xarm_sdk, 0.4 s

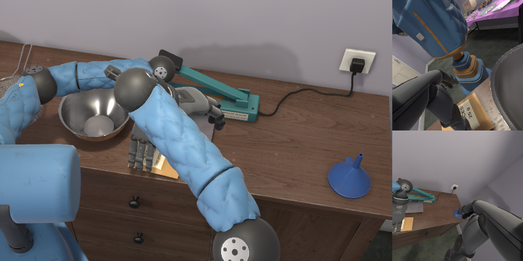R 428 60 430, 0 0 -100, 100 0 0, 96, tips 17 -13 122, 29 106 124, 6 107 125, -18 107 121. L 458 284 75, -3 1 -100, 76 65 -1, 96, tips 17 13 122, 29 -106 123, 6 -107 125, -18 -107 121. Camera 45 -472 1303, 37 47 -80, 81 -58 3
right.set_servo_cartesian([427.8, 60.3, 429.6, -179.9, 0.1, 89.9])
right.set_gripper_position(850)
right.move_thumb(16.8, -12.7, 121.9)
right.move_index(29.1, 105.9, 123.5)
right.move_middle(5.6, 107.0, 124.6)
right.move_ring(-18.0, 106.8, 121.1)
left.set_servo_cartesian([458.1, 284.4, 74.8, -179.2, -1.5, 130.4])
left.set_gripper_position(850)
left.move_thumb(16.9, 12.6, 122.0)
left.move_index(29.1, -106.0, 123.5)
left.move_middle(5.6, -106.9, 124.6)
left.move_ring(-18.0, -107.0, 121.0)

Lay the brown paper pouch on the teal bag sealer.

right.set_servo_cartesian([427.8, 60.4, 429.3, -179.9, 0.0, 89.9])
left.set_servo_cartesian([459.9, 282.5, 68.2, -179.1, -1.3, 129.4])
